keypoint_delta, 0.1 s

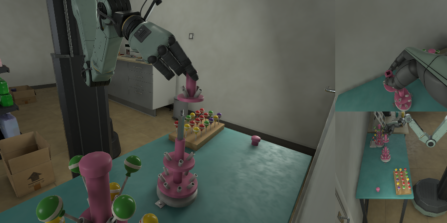R 56 74 472, 70 70 12, 17 0 -99, 11, tips 19 34 149, 22 73 150, 8 54 75, -14 52 67. Base. Camera 418, 1 35 94, 100 -3 0

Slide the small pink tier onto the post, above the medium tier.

R484499479498502494496501516t502515496i502485495m500499501r500500500
